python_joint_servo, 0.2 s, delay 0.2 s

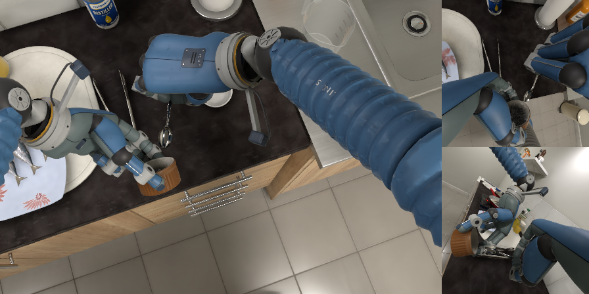R joints 127 -13 3 73 -105 36 74, 847 41 1103, 18 12 -98, 49 85 20, 0, tips 29 62 176, 34 85 178, 11 70 112, -19 66 99. L joints 100 22 60 53 143 81 -138, 720 123 1062, -73 -51 -45, -53 1 85, 80, tips 26 -20 198, 42 -126 200, 11 -126 200, -19 -68 90. Torso joints 346. Camera 516 54 1898, 24 -9 -97, -33 -94 1
right.servo_j([2.215, -0.230, 0.053, 1.269, -1.826, 0.621, 1.296])
right.gripper.move(0.000)
right.move_thumb(0.029, 0.062, 0.176)
right.move_index(0.034, 0.085, 0.178)
right.move_middle(0.011, 0.070, 0.112)
right.move_ring(-0.019, 0.066, 0.099)
left.servo_j([1.748, 0.385, 1.052, 0.918, 2.494, 1.408, -2.410])
left.gripper.move(0.080)
left.move_thumb(0.026, -0.020, 0.198)
left.move_index(0.042, -0.126, 0.200)
left.move_middle(0.011, -0.126, 0.200)
left.move_ring(-0.019, -0.068, 0.090)
torso.move(0.346)

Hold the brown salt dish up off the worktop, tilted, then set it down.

right.servo_j([2.261, -0.305, 0.042, 1.295, -1.916, 0.509, 1.460])
right.move_thumb(0.030, 0.065, 0.175)
right.move_index(0.033, 0.083, 0.177)
left.servo_j([1.749, 0.385, 1.053, 0.918, 2.495, 1.411, -2.410])
left.gripper.move(0.066)
left.move_thumb(0.028, -0.037, 0.196)
left.move_index(0.041, -0.117, 0.199)
left.move_middle(0.011, -0.118, 0.198)
